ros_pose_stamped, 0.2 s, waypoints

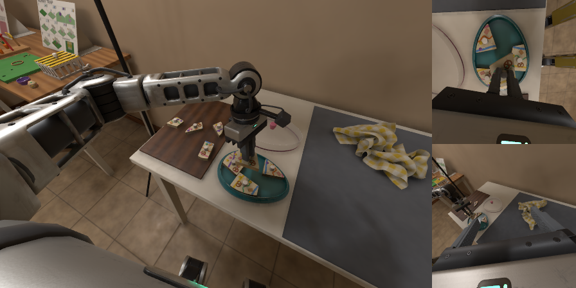R 325 -406 385, 75 49 -44, 54 -84 0, 110. L 413 18 101, -10 -21 -97, -89 46 0, 14. Base. Head 17 49. Camera 114 23 476, 62 19 -76, 29 -96 0
right_pose: {position: {x: 0.3253, y: -0.4056, z: 0.3850}, orientation: {x: -0.815, y: -0.240, z: -0.507, w: 0.149}}
right_gripper: {position: 0.1100}
left_pose: {position: {x: 0.4133, y: 0.0180, z: 0.1006}, orientation: {x: 0.515, y: -0.849, z: 0.061, w: 0.099}}
left_gripper: {position: 0.0138}
base: {forward: 0.0000, left: 0.0000, turn_left: 0.000}
head: {pan: 0.294, tilt: 0.860}

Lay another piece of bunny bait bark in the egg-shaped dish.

right_pose: {position: {x: 0.3254, y: -0.4055, z: 0.3849}, orientation: {x: -0.815, y: -0.240, z: -0.507, w: 0.149}}
left_pose: {position: {x: 0.4122, y: 0.0048, z: 0.1001}, orientation: {x: 0.443, y: -0.889, z: 0.053, w: 0.103}}
left_gripper: {position: 0.0089}
head: {pan: 0.293, tilt: 0.860}
